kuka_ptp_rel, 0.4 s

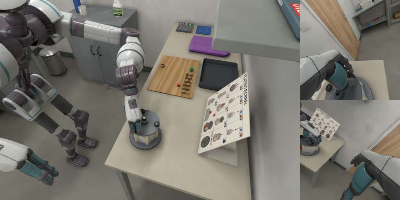R joints 26 66 36 129 72 -98 23, 515 -496 340, 0 0 -100, 100 0 0, 119, tips 21 -14 152, 30 130 154, 6 130 155. L joints 99 22 -77 100 62 -64 21, 703 -158 154, 0 1 -100, -56 83 0, 16, tips 25 -41 152, 33 -79 154, 7 -77 154. Torso joints 443. Base. Camera 915 -585 844, -20 65 -73, 96 27 -2

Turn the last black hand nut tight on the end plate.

R: PTP_REL {A1 -0.10, A2 -0.12, A3 0.02, A4 0.01, A5 -0.09, A6 -0.01, A7 -0.08}
L: PTP_REL {A1 0.40, A2 -0.41, A3 0.41, A4 -4.53, A5 12.77, A6 2.20, A7 -21.65}
L: GRIP(1.6)
L: SET_thumb({thumb_x -1.4, thumb_y 0.0, thumb_z 0.0})
